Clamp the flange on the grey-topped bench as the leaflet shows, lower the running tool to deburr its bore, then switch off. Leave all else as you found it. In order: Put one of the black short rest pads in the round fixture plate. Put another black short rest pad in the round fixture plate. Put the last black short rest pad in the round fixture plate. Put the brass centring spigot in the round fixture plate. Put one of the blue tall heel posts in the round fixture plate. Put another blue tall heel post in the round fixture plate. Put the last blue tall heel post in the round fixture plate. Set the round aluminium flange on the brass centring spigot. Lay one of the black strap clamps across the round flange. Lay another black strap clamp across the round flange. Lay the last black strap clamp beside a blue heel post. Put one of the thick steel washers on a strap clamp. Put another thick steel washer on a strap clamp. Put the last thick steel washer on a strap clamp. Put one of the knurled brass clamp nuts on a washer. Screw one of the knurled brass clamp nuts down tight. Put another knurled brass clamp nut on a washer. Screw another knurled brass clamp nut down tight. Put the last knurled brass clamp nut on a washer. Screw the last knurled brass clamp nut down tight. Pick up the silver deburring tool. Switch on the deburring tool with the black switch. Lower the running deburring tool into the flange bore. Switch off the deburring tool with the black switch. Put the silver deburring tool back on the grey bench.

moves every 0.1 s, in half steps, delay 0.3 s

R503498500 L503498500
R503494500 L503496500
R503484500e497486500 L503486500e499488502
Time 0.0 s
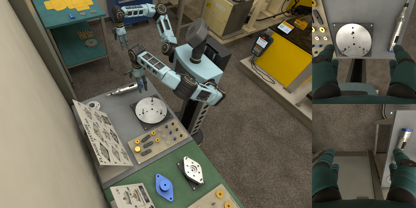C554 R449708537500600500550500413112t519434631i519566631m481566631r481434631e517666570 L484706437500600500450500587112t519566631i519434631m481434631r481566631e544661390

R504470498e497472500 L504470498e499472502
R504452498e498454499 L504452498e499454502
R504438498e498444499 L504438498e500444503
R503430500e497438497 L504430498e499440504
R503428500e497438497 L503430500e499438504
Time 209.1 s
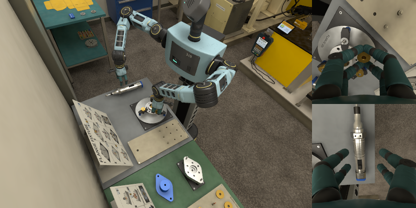C554 R452746479500600500458500591059t519462631i519538631m481537631r481462631e464664550 L518746416499600499478499403000t519504630i519493630m481494630r481506630e559646370

L514516514
hold
hold
hold
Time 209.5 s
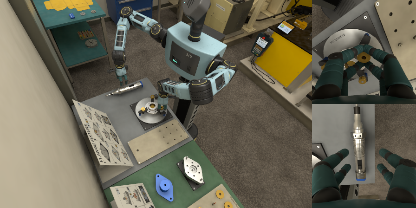C554 R451746479500600500458500591059t519462631i519538631m481537631r481462631e464664550 L523750423500600500502500400000t519504630i519493630m481494630r481506630e556648372

hold
L500500500
L498502499
L500510500
L501516498
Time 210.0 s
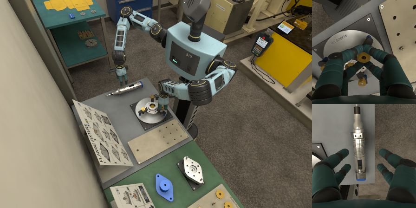C554 R452746479500600500458500591059t519462631i519538631m481537631r481462631e464664550 L524750424500600500504500400000t519504630i519493630m481494630r481506630e555648372

L503524500
L503526500500508500500
L503522500500546500500
L503512500500588500500e489500514
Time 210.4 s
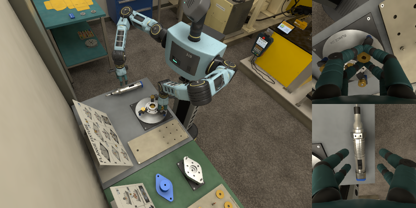C554 R452746479500600500458500591059t519462631i519538631m481537631r481462631e464664550 L523752423500600500504500400000t519505630i519493630m481494630r481506630e555649372

L503506500500624500500
L503500500500642500500
L504500501500650500500
L503500500500652500500t499492496
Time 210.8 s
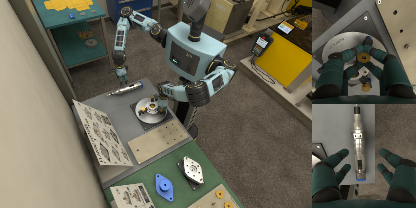C554 R452746479500600500458500591059t519462631i519538631m481537631r481462631e464664550 L523755423500600500479500402000t519504630i519493630m481494630r481506630e553650374

L504500498500654500500e493488512
L504498498500654500500
L504498498500654500500
L503498497500654500500
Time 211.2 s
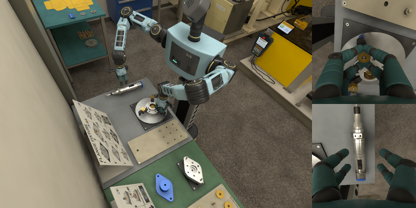C554 R452746479500600500458500591059t519462631i519538631m481537631r481462631e464664550 L523755424500600500416500445000t519504630i519493630m481497629r481503629e553649375

L503498497500654500500
L501500498500654500500e496492505
L501500498502654501500
L501500498502654501500
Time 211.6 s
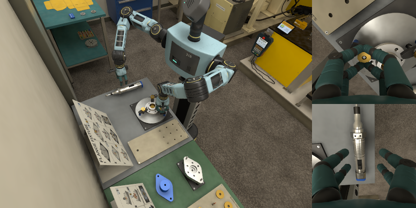C554 R452746479500600500458500591059t519462631i519538631m481537631r481462631e464664550 L523755424501600500403501523000t519504630i519493630m481497629r481504629e552648376

L501498498502654501500
L501498498500654500500e496492507
L501498498500654500500
L500500500500654500500
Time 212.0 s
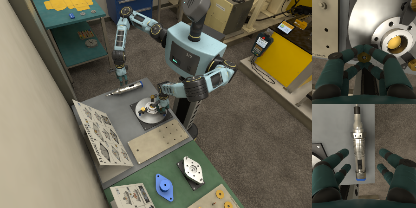C554 R452746479500600500458500591059t519462631i519538631m481537631r481462631e464664549 L523755423500600500450500586000t519504630i519493630m481497629r481504629e551647376

L502500501500654500500
L502500501500654500500e497494503
L502498501500654500500
L502498501501654498500
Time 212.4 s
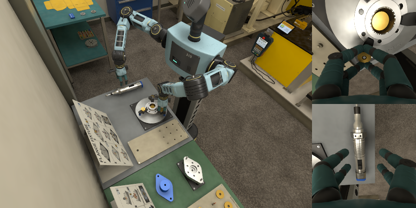C554 R452746479500600500458500591059t519462631i519538631m481537631r481462631e464664550 L523755423500600500528500596000t519504630i519493630m481498629r481504629e551646377

L502500501501654498500e496494507
L503500500501654498500
L503500500500654500500
L504500501500654500500
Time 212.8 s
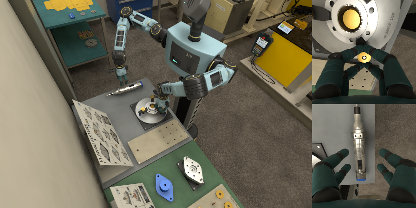C554 R452746479500600500458500591059t519462631i519538631m481537631r481462631e464664550 L523756423500600500589500546000t519504630i519493630m481498629r481504629e551646378

L504498501500652500500
L504498501500646500500
L503500500500608500500
L503500500500566500500
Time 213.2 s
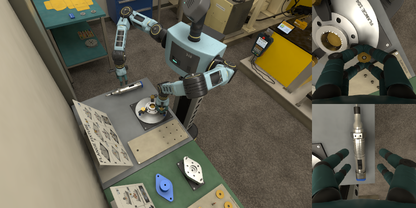C554 R452746479500600500458500591059t519462631i519538631m481537631r481462631e464664550 L523756423500600500595500467000t519504630i519493630m481498629r481504629e550645378

hold
hold
hold
hold
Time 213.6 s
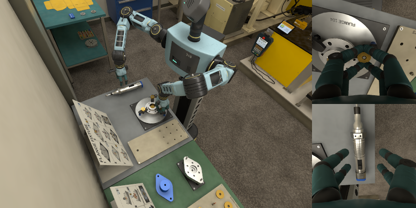C554 R452746479500600500458500591059t519462631i519538631m481537631r481462631e464664550 L523756423500600500563500422000t519504630i519493630m481497629r481504629e551645378

L503500500500498500500r500489494
Lt499496498i500509496m500505497r500494497
L504500501500496500500t499505500i500500499m500495500r500504500
L504498501500490500500t499510501i500493501m500488502r500511502
L504498501499454502500t499511501i500492501m500487502r500512502e497496503
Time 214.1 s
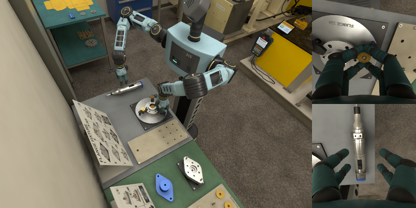C554 R452746479500600500458500591059t519462631i519538631m481537631r481462631e464664550 L523756423500600500561500421000t519504630i519493630m481497629r481504629e551645378

L504498501499412502500t499510502i500491502m500487503r500512503
L504500501499376502500i500493501m500491502r500509502e499498502
L503500500500358500500t500501501i500498501m500498501r500503501
L503500500502350501500t500499500m500501500r500499500
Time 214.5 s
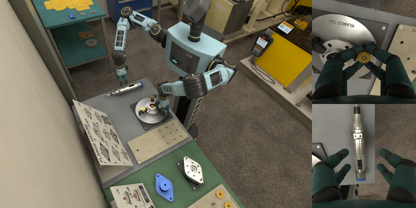C554 R452746479500600500458500591059t519462631i519538631m481537631r481462631e464664550 L523756423500600500570500429010t518514631i519487630m481488630r481512630e550645379

L504500498502346501500i500502500
L504500498502344501500e503502497
L504500498500344500500t500499500m500501500
L503498500499344502500
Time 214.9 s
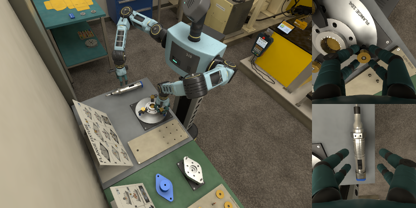C554 R452746479500600500458500591059t519462631i519538631m481537631r481462631e464664550 L523756423500600500600500493016t518516632i519484632m481484631r481517632e551646378

L503498503499344502500
L503498503499344502500
L503500500500344500500e502508494
L504500498500342500500
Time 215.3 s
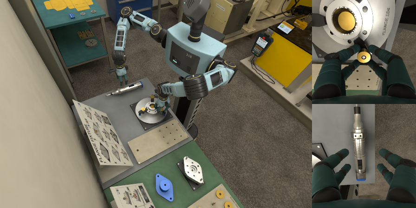C554 R452746479500600500458500591059t519462631i519538631m481537631r481462631e464664550 L523756423500600500573500569014t518515631i519485631m481485631r481515631e551646377

L504500498500342500500
L503500500500344500500
L503500500500344500500e502508494
L503500500499344502500
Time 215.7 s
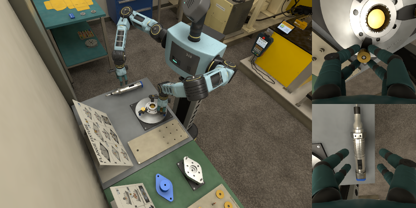C554 R452746479500600500458500591059t519462631i519538631m481537631r481462631e464664550 L523756423500600500499500600014t518515631i519485631m481485631r481515631e552647376

L503498500499344502500
L502498501499344502500
L502498501500344500500e505510491
L503500500500344500500
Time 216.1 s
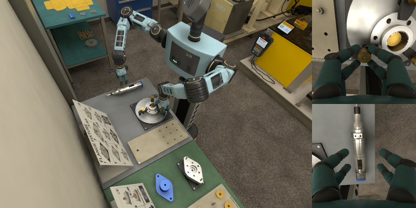C554 R452746479500600500458500591059t519462631i519538631m481537631r481462631e464664550 L523756423500600500433500574014t518515631i519485631m481485631r481515631e552648375

L503500500500344500500
L503500500500344500500e505512491
L503500500500344500500
L503500500500344500500
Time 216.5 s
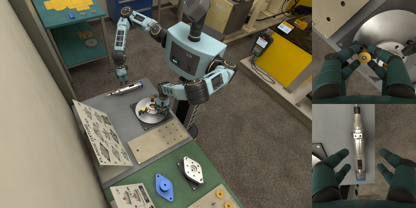C554 R452746479500600500458500591059t519462631i519538631m481537631r481462631e464664550 L523756423500600500400500491014t518515631i519485631m481485631r481515631e553650374

L504500501500344500500e505514494
L502500501499344502500
L504500501500350500500
L503498500500388500500
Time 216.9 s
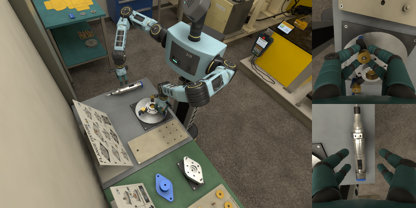C554 R452746479500600500458500591059t519462631i519538631m481537631r481462631e464664550 L523756423500600500438500421014t518515631i519485631m481485631r481515631e554652372

hold
hold
hold
hold
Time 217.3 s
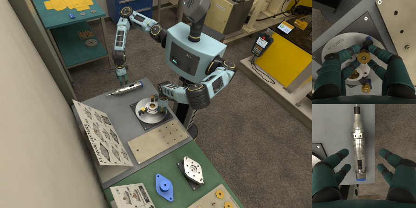C554 R452746479500600500458500591059t519462631i519538631m481537631r481462631e464664550 L523756423500600500506500400014t518515631i519485631m481485631r481515631e555654371

hold
Lt500494500i500506500m500505500r500494500
hold
Lt500494500m500505500r500494500
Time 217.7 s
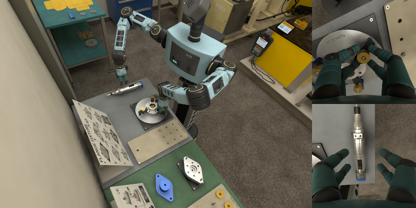C554 R452746479500600500458500591059t519462631i519538631m481537631r481462631e464664550 L523756423500600500514500401014t518515631i519485631m481485631r481515631e555654371

Lt500494500i500506500m500506500r500494500
L503500500500506500500t500494500i500506500m500501500r500499500
L503500500500544500500t500497498i500503498m500504498r500495498
L503500500500590500500t500495496i500508495m500510495r500490495e492488509
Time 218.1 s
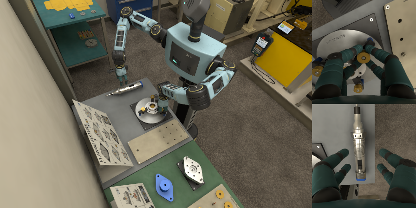C554 R452746479500600500458500591059t519462631i519538631m481537631r481462631e464664550 L523755423500600500513500401002t518509632i519491631m481488632r481510632e555654371

L502500501500626500500t500494496i500511494m500513494r500487494
L502500501500646500500t500493496i500512494m500513494r500487493
L503498500500652500500t500493497i500513494m500513494r500487494
L503498500500656500500t500492496i500514493m500514493r500486493e491482514
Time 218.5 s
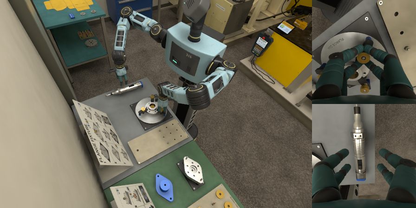C554 R451746479500600500458500591059t519462631i519538631m481537631r481462631e464664550 L523756423500600500479500402000t519506630i519493630m481491630r481507631e554653372

L504498501500656500500r500486493
L503498500502656501500
L503498500502656501500
L503498500502656501500e495486509
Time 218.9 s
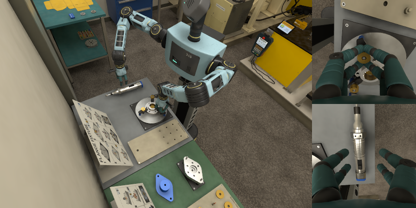C554 R452746479500600500458500591059t519462631i519538631m481537631r481462631e464664550 L523756423501600500415500448000t519505630i519494630m481493630r481506630e553651374

L503498500500656500500
L503498500499656502500
L503498500500656500500
L503498500500656500500
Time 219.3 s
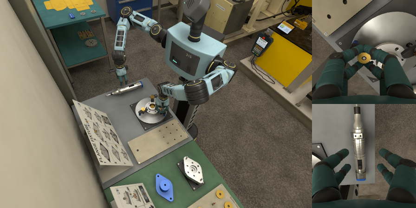C554 R452746479500600500458500591059t519462631i519538631m481537631r481462631e464664550 L523756423500600500401500516000t519505630i519494630m481493630r481506630e553650374

L503498500500656500500e495490509
L504498501500656500500t499492496
L504498501500656500500
L504498501500656500500
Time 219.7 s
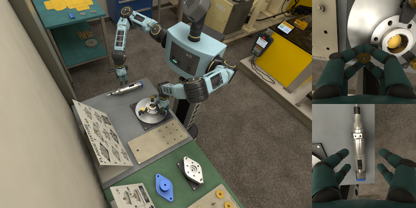C554 R452746479500600500458500591059t519462631i519538631m481537631r481462631e464664550 L523756423500600500454500589000t519505630i519494630m481493630r481506630e552648376

L503498500500656500500e498492506
L503498500500656500500
L503498500501656498500
L503498500501656498500e498492506
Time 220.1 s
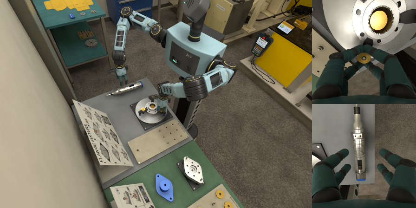C554 R451746479500600500458500591059t519462631i519538631m481537631r481462631e464664550 L523756423500600499533501594000t519505630i519494630m481493630r481506630e551647377

L503498500501656498500
L503498500500656500500
L504498501500656500500
L504498501500656500500e496492507
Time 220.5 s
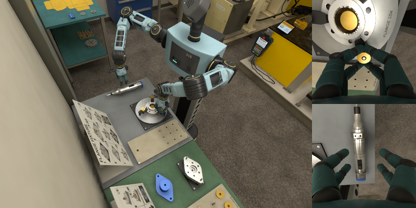C554 R452746479500600500458500591059t519462631i519538631m481537631r481462631e464664550 L523756423500600500592500540000t519505630i519494630m481493630r481506630e551646378

L503498500500658500500
L503498500500650500500
L503498500500612500500
hold
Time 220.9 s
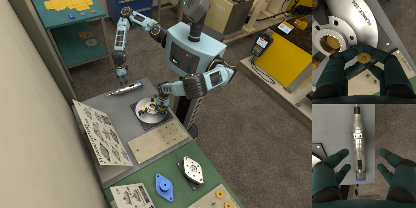C554 R452746479500600500458500591059t519462631i519538631m481537631r481462631e464664550 L523756423500600500592500460000t519505630i519494630m481493630r481506630e550645379

hold
Lt500493497i500512494m500511495r500488494
Lt500495498i500509496m500508496r500491496
hold
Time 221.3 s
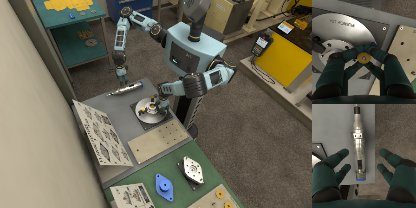C554 R452746479500600500458500591059t519462631i519538631m481537631r481462631e464664550 L523756423500600500563500422000t519505630i519494630m481493630r481506630e550645379

Lt499495498
Lt499498499i500505497m500505498r500495497
L503498500500498500500t499505501i500497500m500498500r500503500
Lt499509501i500492501m500493501r500508501
L503498500500490500500t500509501i500491501m500492501r500508501
L503498500499454502500t500508501i500491501m500492501r500508501
L504500501499412502500t500503500i500496500m500496500r500504500
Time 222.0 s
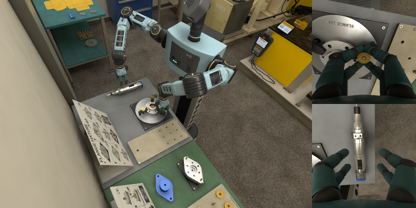C554 R452746479500600500458500591059t519462631i519538631m481537631r481462631e464664550 L523756424500600500562500422000t519508630i519492630m481491630r481508630e550645379

L504500501499376502500i500499500m500499500r500501500e501502496
L504500501502358501500t500499500i500501500
L503498500502350501500m500501500e501500498
L503498500502346501500
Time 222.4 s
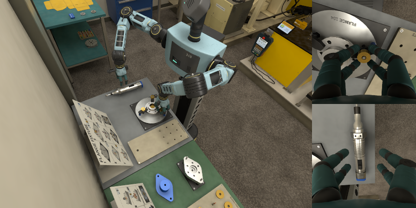C554 R452746479500600500458500591059t519462631i519538631m481537631r481462631e464664550 L523756423500600500575500434016t519516631i519484631m481484631r481515631e550645379

L503498500500344500500
L503498500500344500500
L503498500500344500500
L503500500500344503500
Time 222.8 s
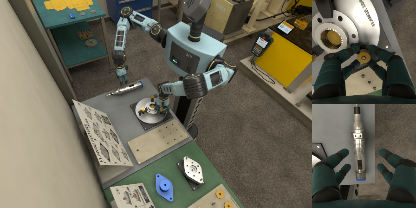C554 R452746479500600500458500591059t519462631i519538631m481537631r481462631e464664550 L523756423500600500599500515014t519515631i519485631m481485631r481515631e551645378

L503500500500344503500
L504500498499344502500e502506494
L504500501500344500500
L504500501500346500500
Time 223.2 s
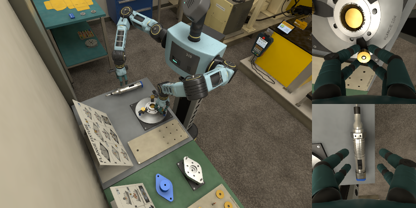C554 R452746479500600500458500591059t519462631i519538631m481537631r481462631e464664550 L523756423500600500557500582014t519515631i519485631m481485631r481515631e551647377

L504500501502346501500e504508493
L503498500500344500500
L503498500500344500500
L503498500500344500500e505512491
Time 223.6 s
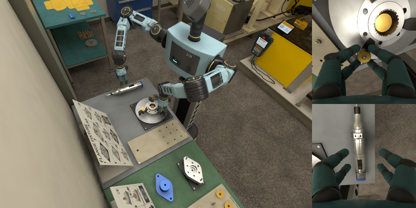C554 R452746479500600500458500591059t519462631i519538631m481537631r481462631e464664550 L523756423500600500478500598014t519515631i519485631m481485631r481515631e552648376

L503500500500344500500
L503500500500344500500e503510497
L503500500500344500500
L503500500499344502500
